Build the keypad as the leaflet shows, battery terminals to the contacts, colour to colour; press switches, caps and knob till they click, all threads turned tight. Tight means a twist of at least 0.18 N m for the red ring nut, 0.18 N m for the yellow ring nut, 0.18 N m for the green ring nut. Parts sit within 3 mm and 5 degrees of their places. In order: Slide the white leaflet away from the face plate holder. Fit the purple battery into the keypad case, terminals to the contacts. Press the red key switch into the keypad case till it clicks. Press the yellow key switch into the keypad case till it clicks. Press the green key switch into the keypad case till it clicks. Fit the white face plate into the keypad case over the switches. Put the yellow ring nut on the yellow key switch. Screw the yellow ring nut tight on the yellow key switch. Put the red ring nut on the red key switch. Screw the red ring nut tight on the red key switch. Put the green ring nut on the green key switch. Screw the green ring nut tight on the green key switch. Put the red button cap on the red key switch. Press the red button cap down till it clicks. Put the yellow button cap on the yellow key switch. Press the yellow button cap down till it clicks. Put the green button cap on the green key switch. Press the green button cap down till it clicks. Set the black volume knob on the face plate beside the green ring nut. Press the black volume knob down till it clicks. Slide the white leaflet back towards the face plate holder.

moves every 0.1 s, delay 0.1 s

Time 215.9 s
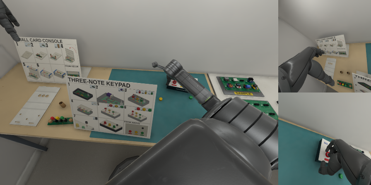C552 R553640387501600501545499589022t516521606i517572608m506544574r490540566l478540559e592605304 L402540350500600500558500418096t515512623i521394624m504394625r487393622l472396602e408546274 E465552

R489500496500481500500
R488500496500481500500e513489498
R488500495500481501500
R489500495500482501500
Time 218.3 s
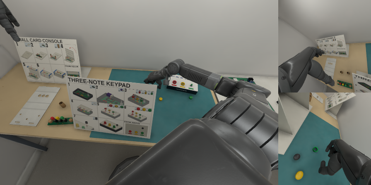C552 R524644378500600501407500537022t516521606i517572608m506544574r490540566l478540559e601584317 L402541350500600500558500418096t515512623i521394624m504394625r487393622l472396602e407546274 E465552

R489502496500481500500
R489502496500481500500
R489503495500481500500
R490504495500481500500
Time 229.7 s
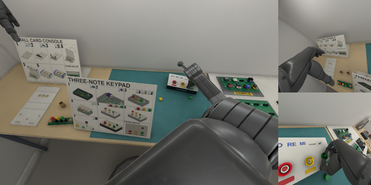C552 R591648383500600501585500552011t517528607i518564608m507545563r490543556l478542551e598604296 L402541350500600500558500418096t515512623i521394624m504394625r487393622l472396602e407546274 E465552

R500498499499513500500
hold
R500498500500500500500
hold
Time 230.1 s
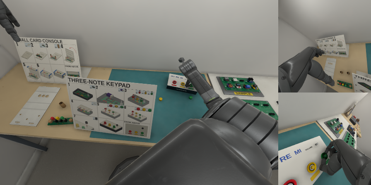C552 R591648382500600501598500521011t517528607i518564608m507545563r490543556l478542551e592607301 L402541350500600500558500418096t515512623i521394624m504394625r487393622l472396602e407546274 E465552

hold
R500498500500496500500t501504498i501496498
R500498500500489500500t500501500i500499500
R500499500500473499500t500499500i500501500e524487484
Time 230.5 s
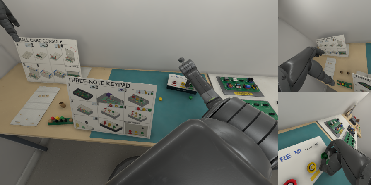C552 R591648382500600501598500522011t517528607i518564608m507545563r490543556l478542551e592607301 L402541350500600500558500418096t515512623i521394624m504394625r487393622l472396602e407546274 E465552

R501499500499457499500t500498500i500502500
R501499499499448500500t500497500i500502500
R501499499500445500500i500502500
R500499499500445500500t499498500
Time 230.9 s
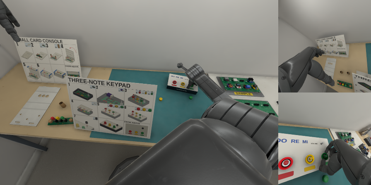C552 R592648383500600500572500569015t517526607i517566608m507545563r490543556l478542551e604599292 L402541350500600500558500418096t515512623i521394624m504394625r487393622l472396602e407546274 E465552

R499499499500446500500e531458487
R499498500500451500500t500500499i500501500m500499504r500498502l500499501
R500498500500456500500m500500506r500498506l501498505
R500498500500462501500m500500506r500500505l500499503e510473509
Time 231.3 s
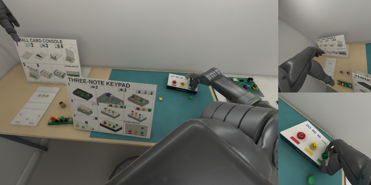C552 R591648383501600500504500600017t517524607i517568608m507545564r490542556l478542551e616583286 L402541350500600500558500418096t515512623i521394624m504394625r487393622l472396602e407546274 E465552

R500499500500466501500t500501500m500500506r500499503l501499505
R500499500501468500500m500499505r500500502l500499504e499497509
R500498500501468500500r500500502
R498498499500464500500m500500502r500500502
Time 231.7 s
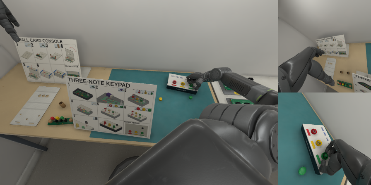C552 R591648383501600500455500589016t517525606i517568608m507544572r490541562l479540557e619575290 L402540350500600500558500418096t515512623i521394624m504394625r487393622l472396602e407546274 E465552

R498498500500459500500r500500502l501500501
R498499500500456500500r500500502
R498499500500454500500r500500502
R498498499500456500500
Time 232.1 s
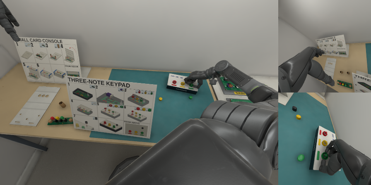C552 R591648384500600500414500551016t517526606i517568608m507544574r490541564l479539559e614579300 L402540350500600500558500418096t515512623i521394624m504394625r487393622l472396602e407546274 E465552

R499497499500461500500
R499497498500471500500
hold
R500498498501496499500
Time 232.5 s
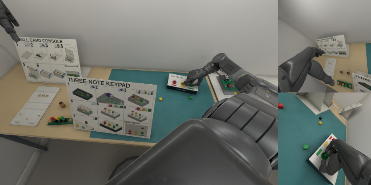C552 R591648383500600500400500499016t517526606i517568608m507544574r490541566l479539559e606579314 L402541350500600500558500418096t515512623i521394624m504394625r487393622l472396602e407546274 E465552

R500498498
R500498498500500500500
hold
R499499499
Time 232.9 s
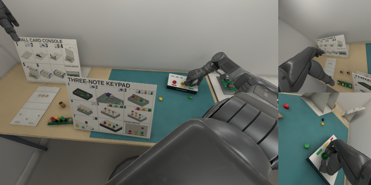C552 R591647383500600501400500495016t517526606i517568608m507544574r490541566l479539559e606578315 L402540350500600500558500418096t515512623i521394624m504394625r487393622l472396602e407546274 E465552

hold
hold
R499498498500501500500t500505500i500495500
R498498499500502500500
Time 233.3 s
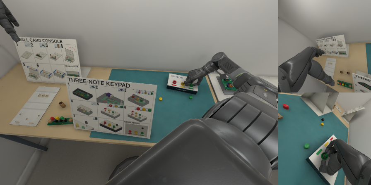C552 R591648383500600500400500495016t517526606i517568608m507544574r490541566l479539559e605579315 L402540350500600500558500418096t515512623i521394624m504394625r487393622l472396602e407546274 E465552

R499499499500505500500t501503500i501495500
R499499499501510500500t500500499i500499499
R499499498501522500500t501503498i501496498m500500499r500500499l500500499e513505477
R499499498500534500500t501507497i501494497m500500497r500500497l500500497
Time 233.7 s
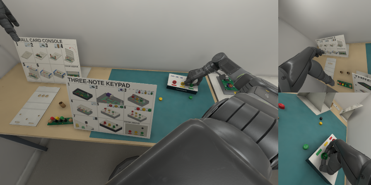C552 R590648384500600501400500503012t517527607i518565608m507544574r490541566l479539559e607579313 L402540350500600500558500418096t515512623i521394624m504394625r487393622l472396602e407546274 E465552

R500499497500542500500t501508497i501494497
R500498498501546500500t502509497i501493497m500500497r500500497
R500498498501547500500m500500497r500500497l501501498
R500499498501543501500m500500497l501501498
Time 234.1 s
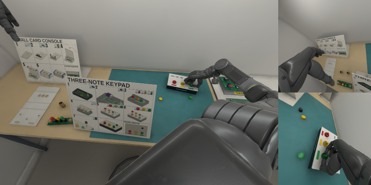C552 R591648384501600500417501556011t516528606i518564607m507544571r490541562l479539556e614580298 L402540350500600500558500418096t515512623i521394624m504394625r487393622l472396602e407546274 E465552

R499499498501539501500m500500497r500500497l501501498
R499499498500534500500m500500497l500500498
R498499498500531500500m500500497r500501497l500500498
R498499498500532500500e495517489
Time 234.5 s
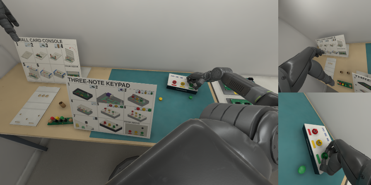C552 R591648383500600500461500592011t517529607i518564608m507544567r490541559l479540554e619577289 L402540350500600500558500418096t515512623i521394624m504394625r487393622l472396602e407546274 E465552

R498499498500537500500m500500497l500501498
R498499498501545500500
R499499499501552500500m500501498r499501499
R499499499501556500500
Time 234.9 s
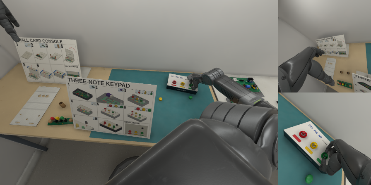C552 R591648383500600500513500599011t517529606i518565608m507544563r490541557l479541552e614588285 L402541350500600500558500418096t515512623i521394624m504394625r487393622l472396602e407546274 E465552

R498499499500556500500e465535525
R498499499500557500500
R498499499500554500500e465519538
R498499500500546499500
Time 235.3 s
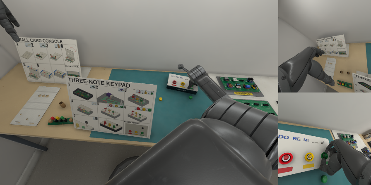C552 R591648383499600501580500560011t517529606i518564608m507545563r490542557l478541551e600603293 L402541350500600500558500418096t515512623i521394624m504394625r487393622l472396602e407546274 E465552

R499499500499534499500
R499498500499518500500
hold
R499498500500501500500
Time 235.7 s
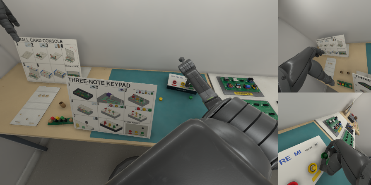C552 R591648382500600501599500514011t517529606i518564608m507545563r490542557l478541551e590607303 L402541351500600500558500418096t515512623i521394624m504394625r487393622l472396602e408546274 E465552

hold
R499498500500499500500t501505498i501494498
R499499500500496500500t500501500i500499500
R500499500500487500500t500499500i500501500
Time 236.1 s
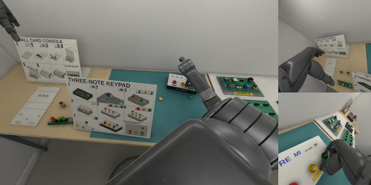C552 R591648382500600501599500514011t517529607i518565608m507545563r490542557l478541551e590607303 L402540351500600500558500418096t515512623i521394624m504394625r487393622l472396602e407546274 E465552

R501499500499469499500t500498500i500501500e527488481
R501499500499454499500t500497500i500502500
R500499499500447500500
R500498499500447500500e537469470
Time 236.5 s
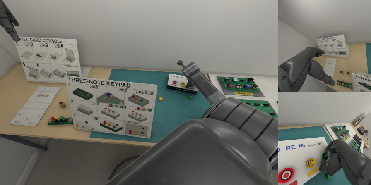C552 R592648383501600500586499552014t517527607i517566608m507545563r490542557l478541551e600603296 L402540350500600500558500418096t515512623i521394624m504394625r487393622l472396602e408546274 E465552

R500498499500446500500i500501500
R499498500500446500500m500499502r500500502l500499502
R499498500501451500500m500499506
R499499501501455500500l501498503
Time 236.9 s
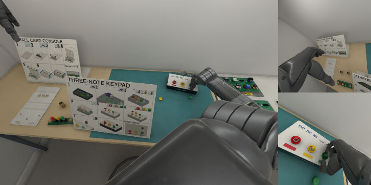C552 R591648383500600500525500597016t517525607i517568608m507545563r490542557l478541552e613589286 L402540350500600500558500418096t515512623i521394624m504394625r487393622l472396602e407546274 E465552

R500499501500460500500m500500506r501497504l501498503e512469511
R500498501500465500500m500500505l501498503
R500499500500468500500r500498504l500500502e500493511
R500498500500468500500m500500503l500500502
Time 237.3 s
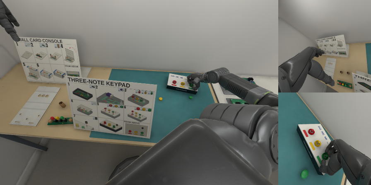C552 R591648383501600500467500594016t517525607i517568608m507544571r491540561l479538556e619575289 L402540350500600500558500418096t515512623i521394624m504394625r487393622l472396602e407546274 E465552

R499498499500465500500r500500502
R498498499500461500500l501500502
R497499500500456500500r500501502
R497499500500452500500
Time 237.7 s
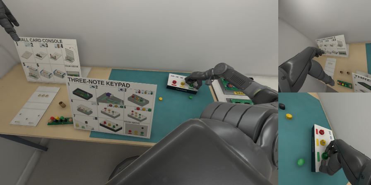C552 R591648383501600500425501567016t517525607i517568608m507544574r490539564l479538558e616578296 L402540350500600500558500418096t515512623i521394624m504394625r487393622l472396602e407546274 E465552

R498498500500455500500l500501501
R499497499500463500500
R499498498500477500500i499502500
hold
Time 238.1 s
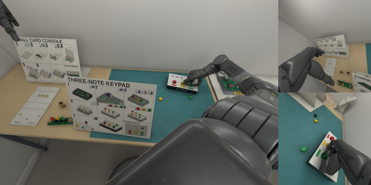C552 R590648384500600501401500511015t517525607i517567608m507544574r490540565l479539559e608578311 L402540350499600500558500418096t515512623i521394624m504394625r487393622l472396602e407546274 E465552

hold
R500498498
Rt501502499i500498500
Rt501505499i501495500
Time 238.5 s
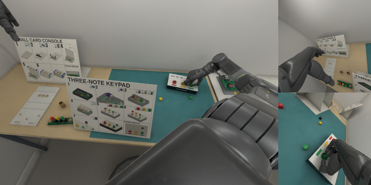C552 R590648384500600500400500503016t517525607i517569608m507544574r490540566l479539559e607579313 L402540350500600500558500418096t515512623i521394624m504394625r487393622l472396602e407546274 E465552

R500499499500501500500t501505500
R500499498500505500500t500499500i501495500
R499499498500509500500t500499500i500499500
R499499498500520500500t500503498i500497498m500500499r500500499l500500499e509505480
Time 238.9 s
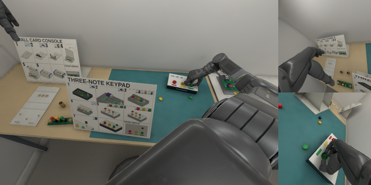C552 R591648384500600500400500505012t517527607i518565608m507544574r490540566l479539559e607579313 L402540350500600500558500418096t515512623i521394624m504394625r487393622l472396602e407546274 E465552

R500499498500532500500t501507497i501495497m500500497r500500497l500500497
R501499498501540500500t501508497i501494497
R500499498501544500500t501508497i501492497m500500497r500500497
R500498497501545500500m500500497r500500497l501501498
